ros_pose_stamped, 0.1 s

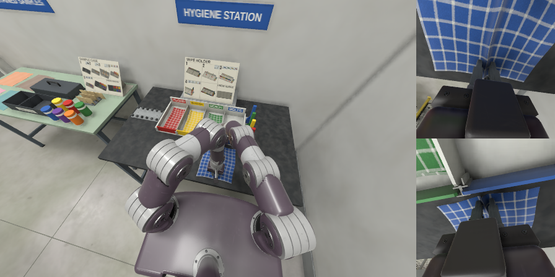R 545 8 8, 0 0 -100, -7 -100 0, 17. L 346 18 8, -1 0 -100, -8 -100 0, 17. Base. Camera 13 12 865, 57 9 -82, 16 -99 0
right_pose: {position: {x: 0.5446, y: 0.0078, z: 0.0076}, orientation: {x: 0.999, y: -0.036, z: -0.001, w: 0.001}}
right_gripper: {position: 0.0172}
left_pose: {position: {x: 0.3459, y: 0.0181, z: 0.0075}, orientation: {x: -0.999, y: 0.040, z: 0.003, w: 0.002}}
left_gripper: {position: 0.0171}
base: {forward: 0.0000, left: 0.0000, turn_left: 0.000}

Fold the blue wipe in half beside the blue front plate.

right_pose: {position: {x: 0.5437, y: 0.0065, z: 0.0042}, orientation: {x: 0.999, y: -0.036, z: -0.002, w: 0.002}}
right_gripper: {position: 0.0122}
left_pose: {position: {x: 0.3456, y: 0.0191, z: 0.0048}, orientation: {x: -0.999, y: 0.040, z: 0.004, w: 0.002}}
left_gripper: {position: 0.0121}
